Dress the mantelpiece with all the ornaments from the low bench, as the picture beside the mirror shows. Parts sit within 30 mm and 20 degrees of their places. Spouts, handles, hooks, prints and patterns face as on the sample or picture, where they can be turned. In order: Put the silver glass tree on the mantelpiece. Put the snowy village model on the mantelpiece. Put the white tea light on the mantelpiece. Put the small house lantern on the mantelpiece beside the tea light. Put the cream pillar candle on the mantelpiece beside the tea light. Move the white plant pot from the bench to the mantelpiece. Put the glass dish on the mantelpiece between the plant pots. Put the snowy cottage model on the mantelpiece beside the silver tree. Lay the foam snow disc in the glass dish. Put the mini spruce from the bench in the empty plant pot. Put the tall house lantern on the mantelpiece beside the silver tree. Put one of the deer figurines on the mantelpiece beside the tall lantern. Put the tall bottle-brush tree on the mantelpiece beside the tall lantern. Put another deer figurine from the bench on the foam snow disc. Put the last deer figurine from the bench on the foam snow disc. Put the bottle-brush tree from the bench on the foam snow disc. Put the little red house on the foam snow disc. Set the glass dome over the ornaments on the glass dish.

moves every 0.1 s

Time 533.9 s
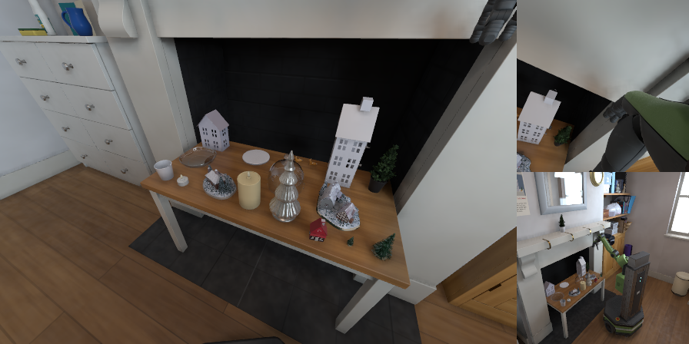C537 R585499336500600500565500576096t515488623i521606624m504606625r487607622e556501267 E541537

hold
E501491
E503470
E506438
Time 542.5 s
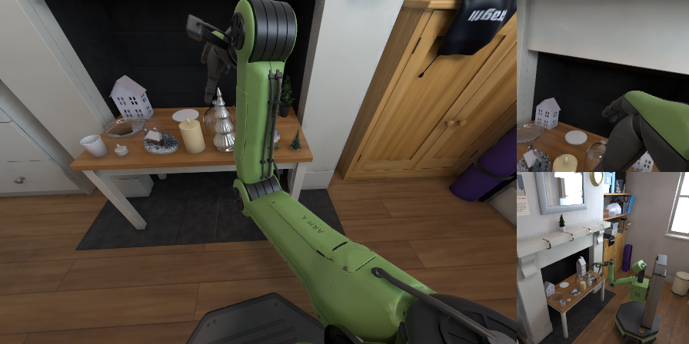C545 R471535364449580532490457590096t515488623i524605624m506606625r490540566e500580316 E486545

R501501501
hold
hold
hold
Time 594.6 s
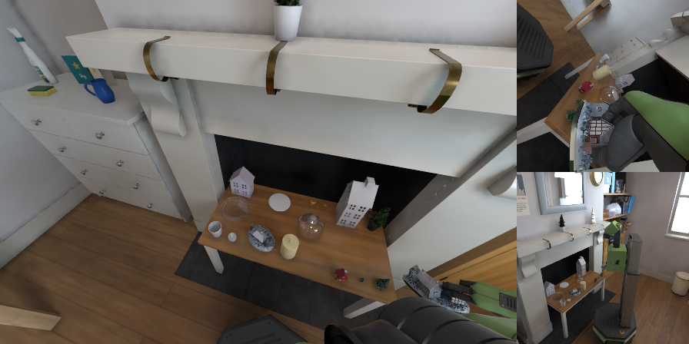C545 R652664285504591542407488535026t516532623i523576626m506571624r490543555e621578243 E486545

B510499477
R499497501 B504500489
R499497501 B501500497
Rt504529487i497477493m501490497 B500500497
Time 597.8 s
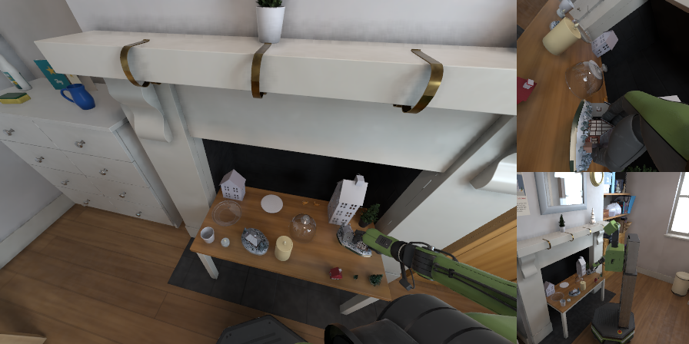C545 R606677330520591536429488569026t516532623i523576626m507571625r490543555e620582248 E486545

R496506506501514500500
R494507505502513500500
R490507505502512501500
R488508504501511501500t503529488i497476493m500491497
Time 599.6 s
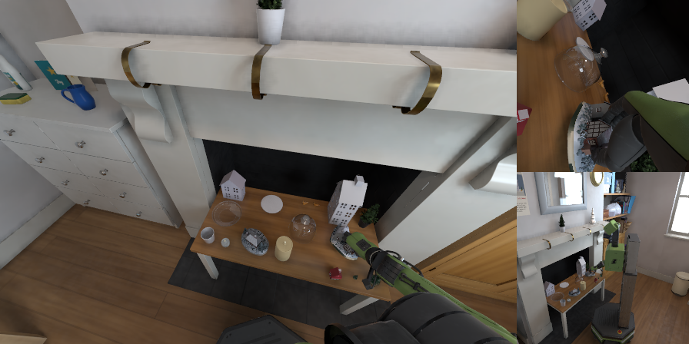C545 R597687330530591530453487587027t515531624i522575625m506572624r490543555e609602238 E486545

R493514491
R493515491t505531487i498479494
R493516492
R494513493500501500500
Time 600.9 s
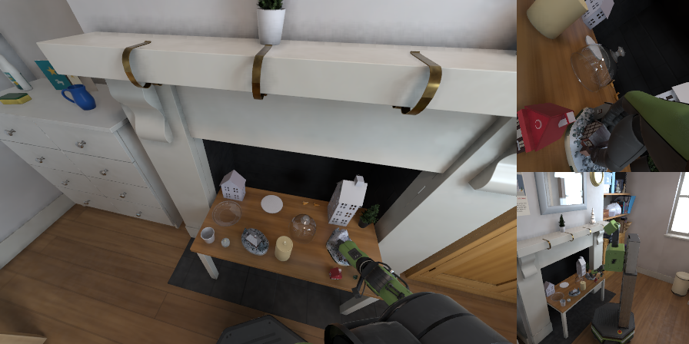C545 R593697327530590530454486588028t516530624i521574625m506572623r490543555e600613234 E486545

Rt501500500i499500500m500499500
Rt500498500i499501500m500501500
Rt500497500i500502500m500503500
R502503495498500499500t500496500i500503500m500503501
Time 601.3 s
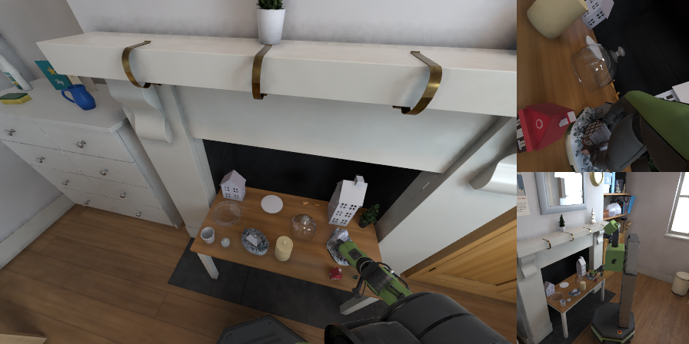C545 R593697327530591530454486588034t516527624i520577625m506575623r490543555e600613234 E486545

Rt500491500i501504500m500504501r500499503
Rt500491500i502504500m501505501r500499505
Ri503504500m501504501r500499505
R499497498t499497500i503504500m501503501r500499505
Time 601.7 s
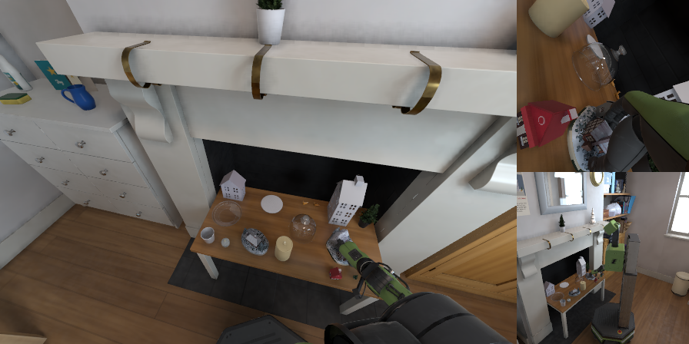C545 R593698326531591529454487588048t516519624i521582625m507581625r490542561e600613234 E486545

R497490500499500501500i504503500m500502501r500499505
R496481500499499501500i504502500m500500501r500499504
R496475498497498501500i502500500m500496500r500499503
R496471495496498501500i500497500m500494500
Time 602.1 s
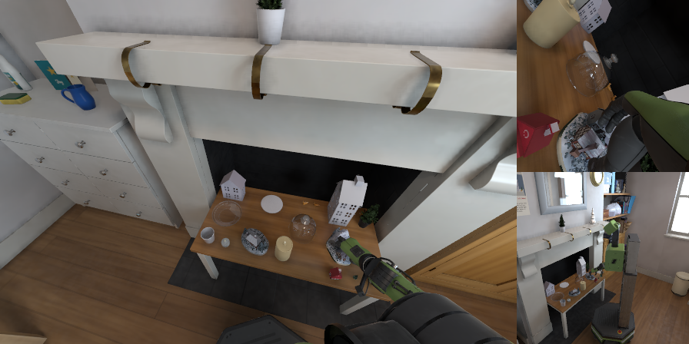C545 R591689326529592527453489587049t515518624i525584625m507580626r490541566e605607234 E486545

R496468494495497502500i499494500e533458514
R501474492494495504500i499493500
R504487492495495505500i499495500
R503497496498497503500
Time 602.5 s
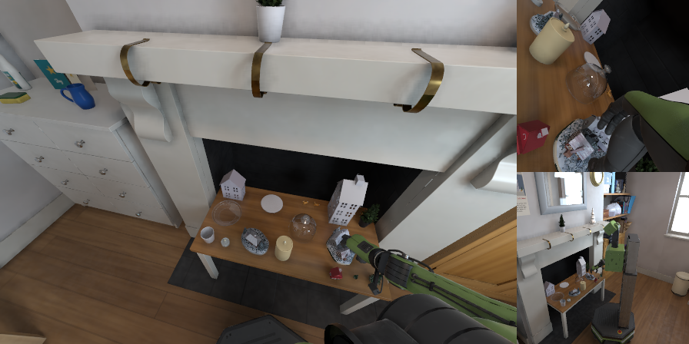C545 R591680322522595522448492585044t515518624i524576625m507576626r490540566e617589241 E486545

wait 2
R500500500
hold
R501500500
hold
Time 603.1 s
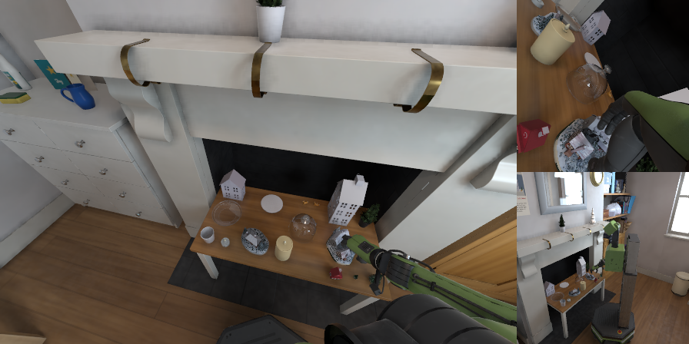C545 R592680323522595522448492585043t515518624i524576625m507576626r490540566e618588241 E486545

hold
hold
R503502497499498503500
R507503493499495506500
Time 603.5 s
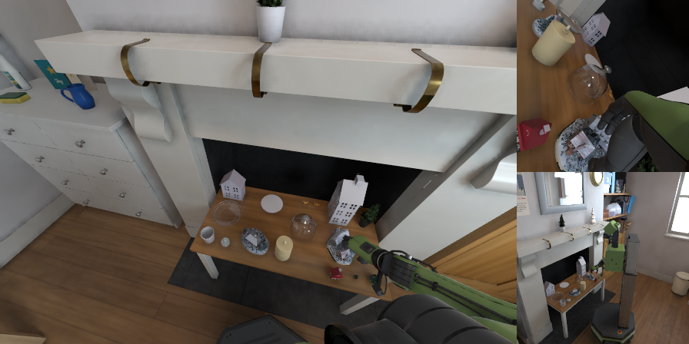C545 R593680322519596522446491584043t515518624i524576625m507576626r490540566e618587241 E486545

R511502490497493508500
R514500488497492509500t500499500i500501500m500501500
R516500486497491510500
R517499485497492511500
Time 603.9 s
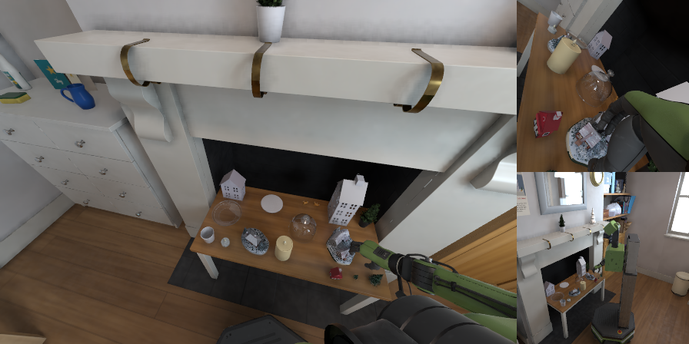C545 R598681316502598520438486577045t515517624i524577625m507577626r490540566e621580245 E486545

R517497484498494511500t500499500
R517496483499495511500
R518495480499496512500
R519494478498497512500
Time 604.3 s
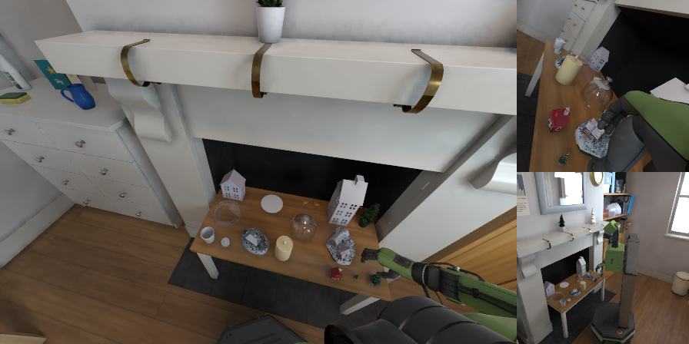C545 R606679308484597517436476573046t515516624i524577625m507577626r490540566e621579244 E486545

R520493476498499513500
R520492475498501513500
R518492477497502512500
R514493482497502509500
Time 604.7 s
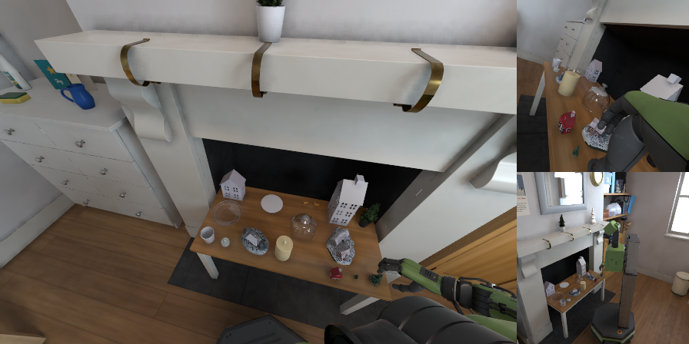C545 R613675298467593514442468575046t515516624i524577625m507577626r490540566e620581242 E486545

R507496490
R501498496499501501500
hold
R499500500500500500500
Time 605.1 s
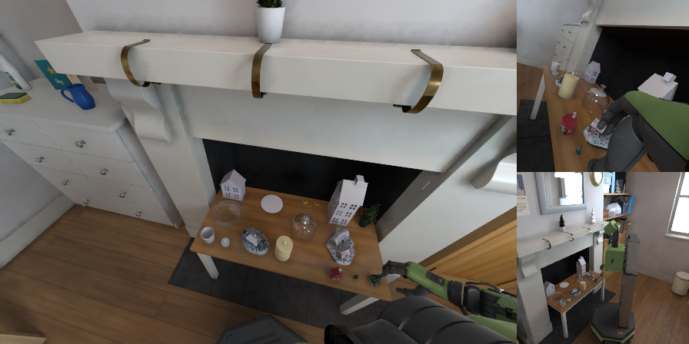C545 R614675296465593514444467576046t515516624i524577625m507577626r490540566e620581241 E486545

B501500501
B506500510
B515500527
B525501546
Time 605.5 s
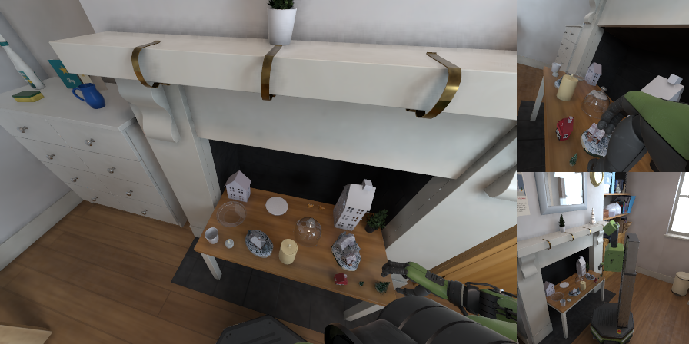C545 R614675296464592514444467576046t515516624i524577625m507577626r490540566e620582238 E486545

R499500503 B532502558
R499500503 B534502561
B532502555
B526501545
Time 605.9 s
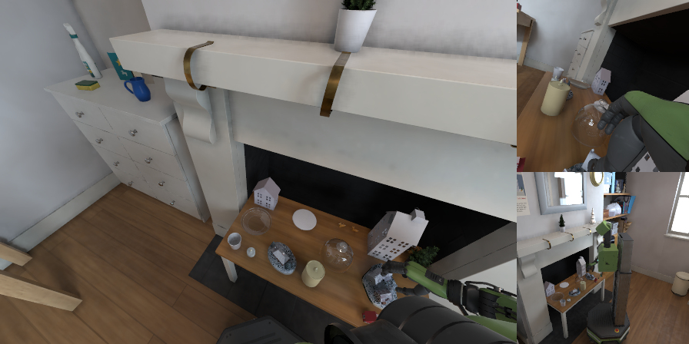C545 R614675296465593514444467576046t515516624i524577625m507577626r490540566e621581237 E486545

B517501529
hold
R501500497
hold
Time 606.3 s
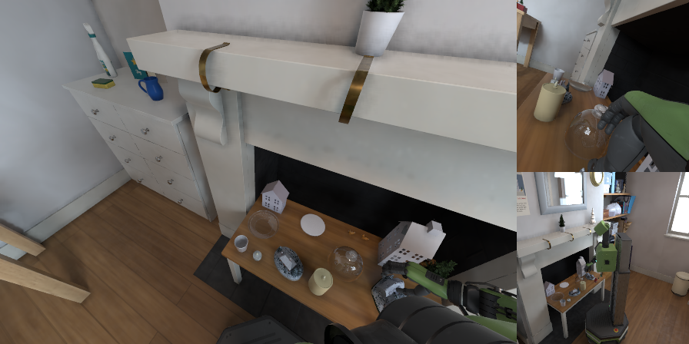C545 R614675296465593514444467576046t515516624i524577625m507577626r490540566e620581241 E486545

hold
hold
R503501496497503501500
R506502491494506503500
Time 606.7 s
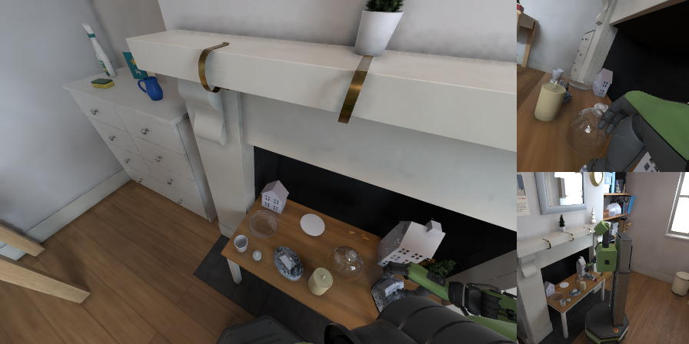C545 R615675294464592512446469579046t515516624i524577625m507577626r490540566e620582240 E486545

R509504487491509504500
R511504485490511505500
R513505483489512505500
R513506482488513504500
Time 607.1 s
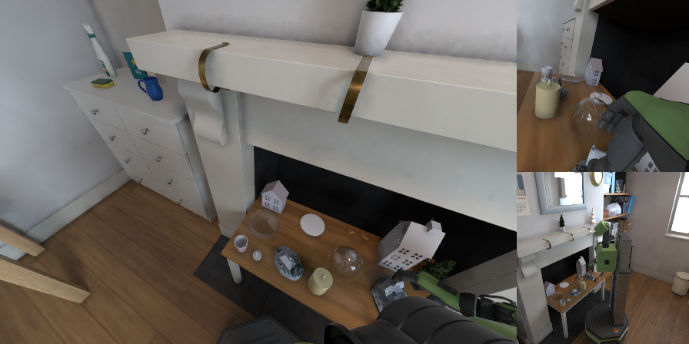C545 R620677287458591504463479590046t515516624i524577625m507577626r490540566e620582238 E486545

R512508482488513503500
R510509483489513502500
R507511487492511500500
R504512491495509498500
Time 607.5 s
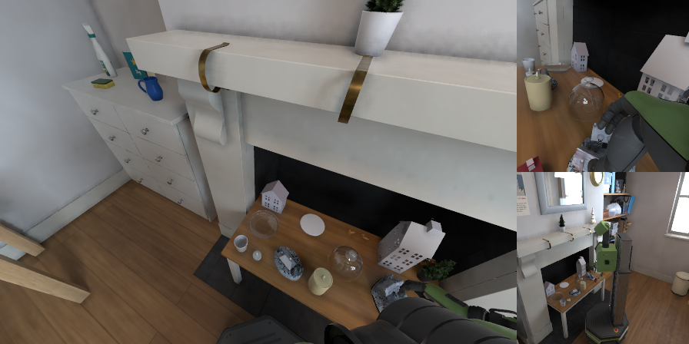C545 R624682281457590499480492598046t515516624i524577625m507577626r490540566e619583235 E486545

R502508495
R501503498499502499500
hold
R499500500500500500500
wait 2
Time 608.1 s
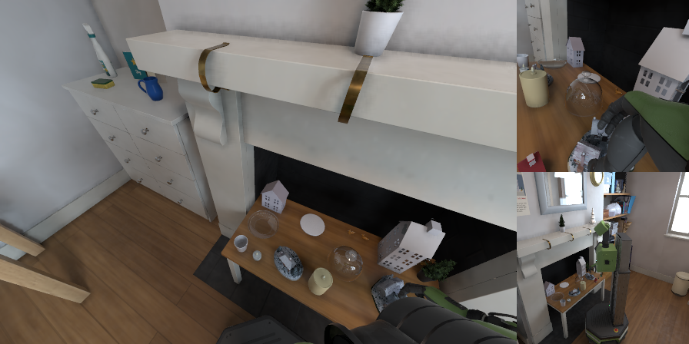C545 R624683280458591499483494598046t515516624i524577625m507577626r490540566e619584233 E486545

hold
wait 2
R497509501501501496500
R495520501503503493500
R494524500503504492500
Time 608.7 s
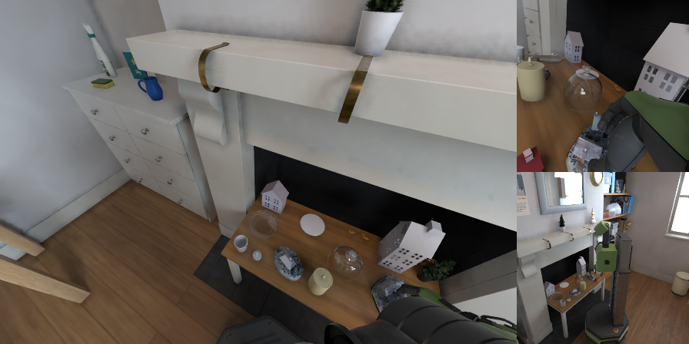C545 R623689280464593502486492599046t515516624i524577625m507577626r490540566e617586231 E486545

R495524501503505492500
R496519501503504494500
R497514501502503495500
R498511500502502496500
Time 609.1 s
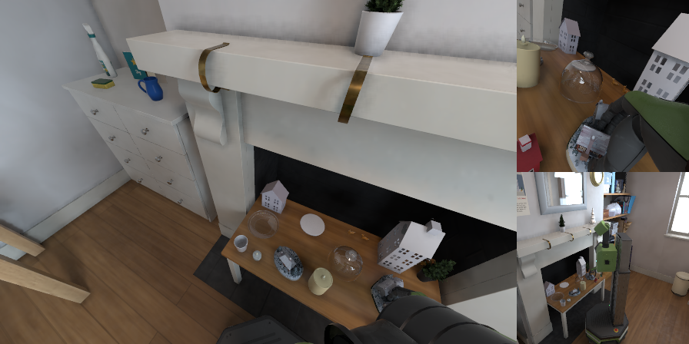C545 R622697281472596508490489599045t515516624i524577625m507575625r490540566e614592228 E486545

R497509500
R498505501501501499500
Rm500502500
Rt500504500i500496500m499501500
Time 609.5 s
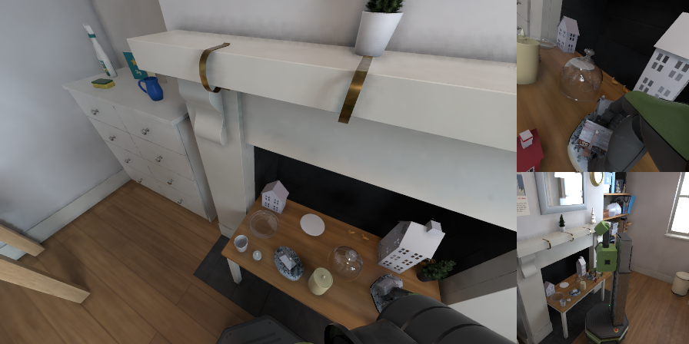C545 R622698281474596510491487599044t515516624i524577625m507575625r490540566e612595227 E486545

Rt500505500i500495500
Rt500505500i500495500
Rt500504500i500501500m500502501
Rt500504500i500501500
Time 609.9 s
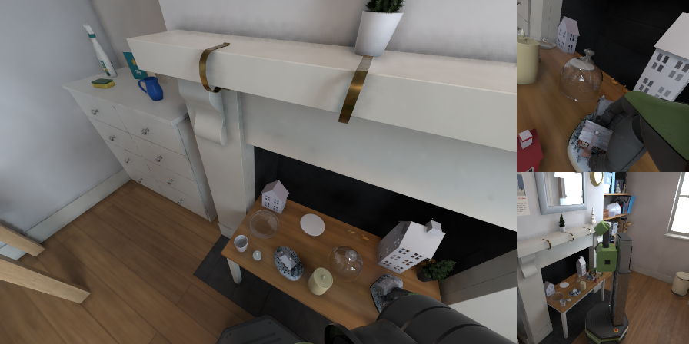C545 R622699281474596510491487599037t515522624i524575626m507574624r490540566e612596227 E486545

Rt500504500
Rt500504500
Rt500504500
Rt500504500
Rt500505500
hold
Rt500506500
Rt500507499
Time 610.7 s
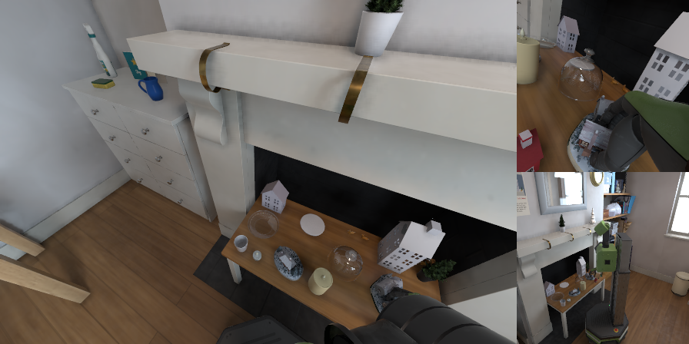C545 R622698281474596510491488599035t515526625i524576626m507575625r490540566e612595227 E486545

Rt500507499
Rt500508499
hold
Rt500508499
Rt500509499
hold
Rt500510499
Rt501513496i499495499m499497499r500500499
Rr500500498
Rt501512496
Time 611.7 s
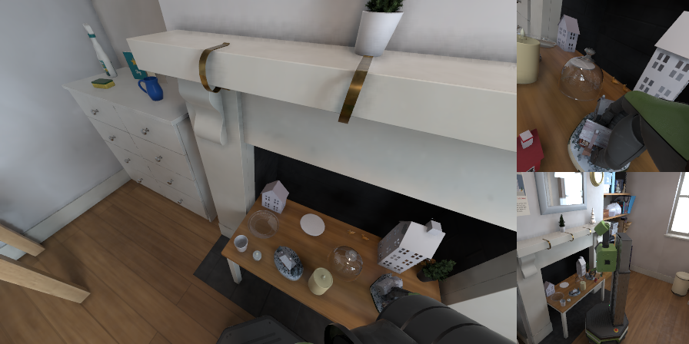C545 R622698281474596509491489599032t515529625i524576625m506576625r490540565e612595227 E486545

R499500500500500500500m500497500r500500498
hold
hold
R500497501501498500500
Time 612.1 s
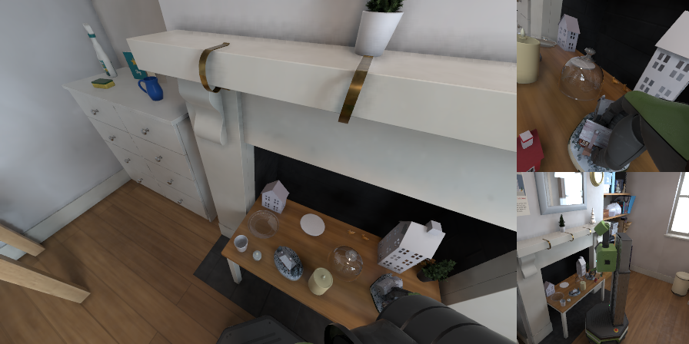C545 R622698281474596508491489599031t515530625i523576625m506576625r490540563e612594227 E486545

R500494501500496500500
R501491500500495501500
R502488500501494501500t501511497i500494499m500496499r500500499
R504486500501493500500t501513497i500493499m500495499
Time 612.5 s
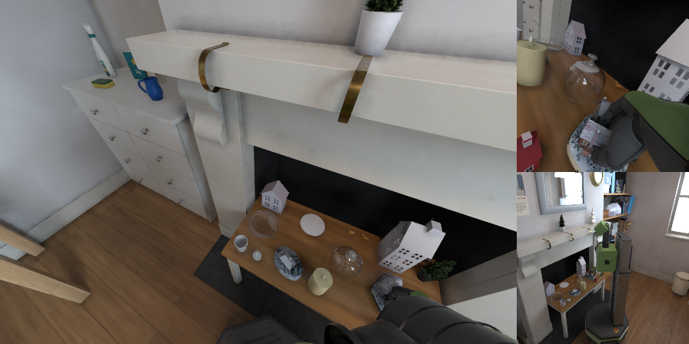C545 R622694280473596506483489598031t515530625i523577625m506576625r490540563e614591228 E486545

R504484500500492500500
R502488500t501515496i500492499m500494498r500501499
R500495500501498500500
Rt501517495i499491499m500492498r500501499
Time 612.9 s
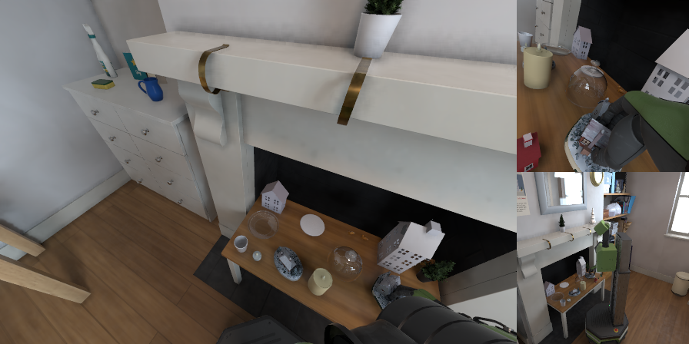C545 R623692280473596505477489597031t516531625i524577626m507576626r490541561e616588230 E486545

Rt501518494i499490498r500500499
R501500501501500501500
Rt501520493i499489498m499491497r500500499
Rt501521493m499490497
